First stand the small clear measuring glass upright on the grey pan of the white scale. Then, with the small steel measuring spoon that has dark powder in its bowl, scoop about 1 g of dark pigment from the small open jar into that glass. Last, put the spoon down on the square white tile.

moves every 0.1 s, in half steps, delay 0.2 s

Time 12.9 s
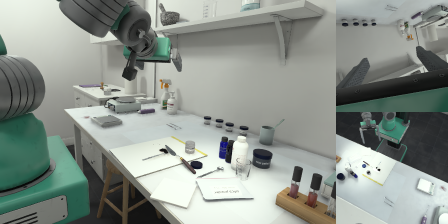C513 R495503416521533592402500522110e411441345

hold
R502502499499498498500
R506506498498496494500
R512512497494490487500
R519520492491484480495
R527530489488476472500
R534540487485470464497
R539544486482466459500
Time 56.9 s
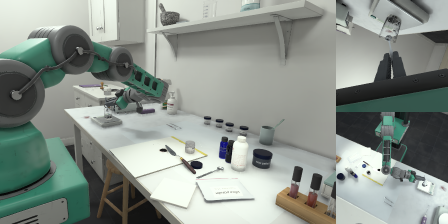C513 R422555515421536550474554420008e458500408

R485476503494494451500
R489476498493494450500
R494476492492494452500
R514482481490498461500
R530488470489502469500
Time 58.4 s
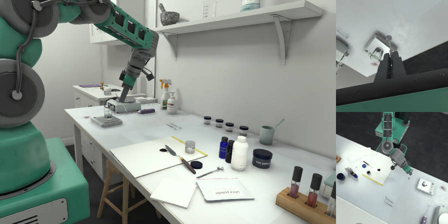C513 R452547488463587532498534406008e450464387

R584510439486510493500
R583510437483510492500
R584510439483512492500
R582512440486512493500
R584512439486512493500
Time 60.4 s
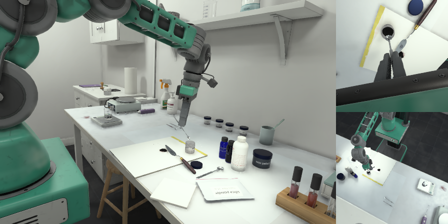C513 R517558441485599503471499404008e464466376

hold
R500500500
hold
R503502501501500504500
R506504501502500511500
R510508501507500517500
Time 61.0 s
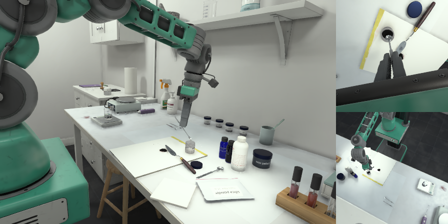C513 R517558440485599502471498404008e465466376

R509510499507500522500
R511510498508500523500
R513514498507500522500
R509522496505500518500
R503528493502500513500e552560506
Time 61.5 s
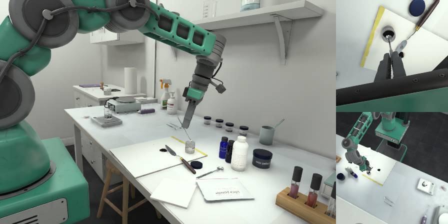C513 R520560441470595507471498404008e481475378

R499530491501500509500e527540501
R501526494e511518498
R502522499502500503500e501506497
R502512511501500497500e486480500
R501512509499500491500e464442500
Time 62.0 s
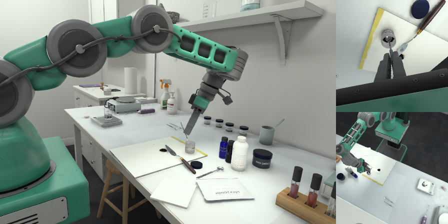C513 R521566439464593509471498404008e488483379

R498510504495500482500
R499508498492500470500
R496504498488500465500
R492498498487500463500
R490494499488500465500
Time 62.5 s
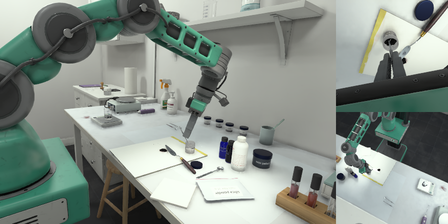C513 R520569440476597506471499404008e474467380

R487490502489500466500
R484492501490500471500
R484492501492500474500
R482494502493500476500
R483492504493500476500
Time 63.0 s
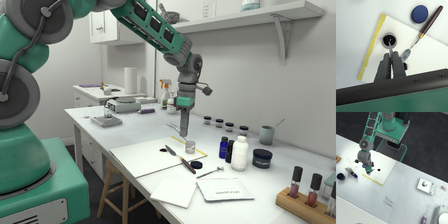C513 R517568440502600497470498405008e459457381

R483494504491500472500
R488494503489500466500
R489494502489500462500
R491492504488500460500
R494490502489500466500
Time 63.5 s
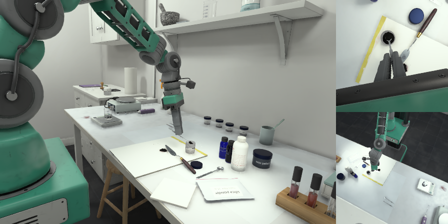C513 R514566441526596491470499405008e448455384

R496492501490500475500
R497494499494500484500
hold
hold
hold
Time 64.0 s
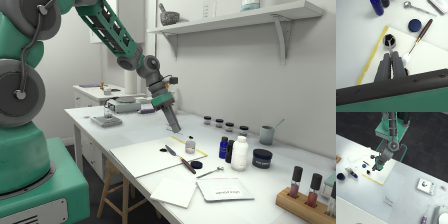C513 R512565442547587484470499405008e442456388

hold
hold
hold
R497498502
R492496506500498500500
R482494512500496500500
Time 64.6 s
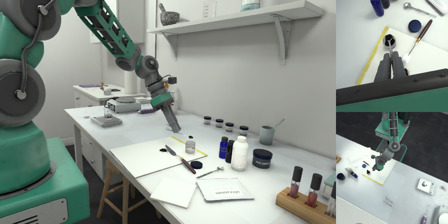C513 R512565442547587484470499405008e442456388

R473492518502494499500
R464490525502492499500
R457488529503490501500
R453486534501490502500
R450486536501488502500
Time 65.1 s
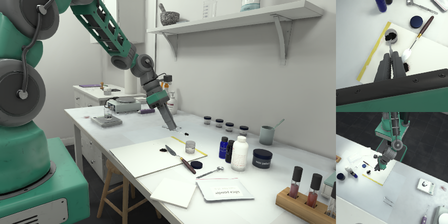C513 R505562447549587488475501403008e439455388

R444488538502488499500
R439488541502486499500
R434490545503486501500
R430494550503484501500
R426496552503484501500
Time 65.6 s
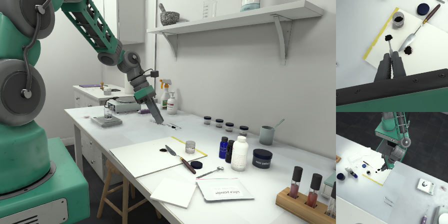C513 R492559456550587494485502401008e432454388

R425496553503482501500
R426494555503482501500
R425494553503482501500
R423496554503484501500
R425496553503484501500
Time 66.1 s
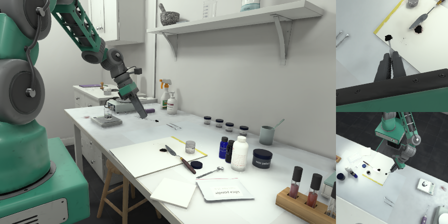C513 R474558469550587503500504400008e425455391

R426494555504482499500
R428494554504482499500
R425496553503482501500
R425496553503484501500
R428496554503484501500
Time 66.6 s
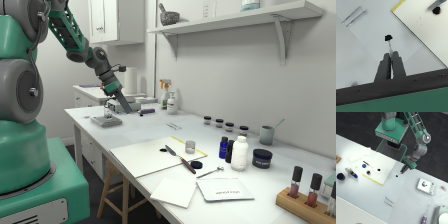C513 R455557482549586513514506401008e418459395

R428494554504482499500
R426496555504482499500
R428496554504482499500
R429496553503484501500
R433496550503484501500
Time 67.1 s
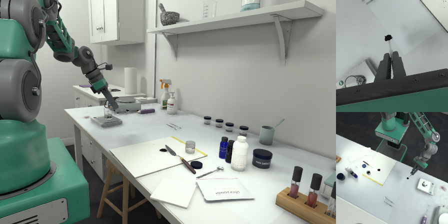C513 R436556495547585522528509404008e410465400

R436498548503484501500
R444502542503486501500
R449502539503488501500
R456502535502488499500
R457502534502490499500
